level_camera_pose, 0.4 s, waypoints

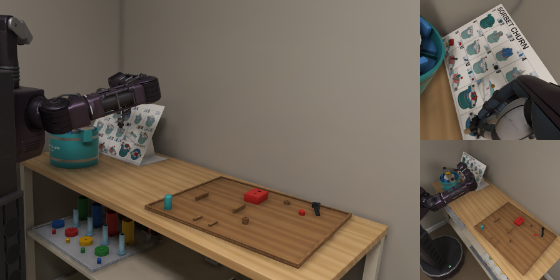R -367 332 1716, 2 100 2, -1 -2 100, 4, tips 12 30 104, 20 45 105, 5 48 106, -9 36 47, -18 35 43. Base. Camera 547, 2 22 97, 100 -7 0
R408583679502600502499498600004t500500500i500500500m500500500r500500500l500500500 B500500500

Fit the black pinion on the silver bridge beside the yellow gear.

R370570682503600503530497595000t501513496i499497499m500492496r500499500
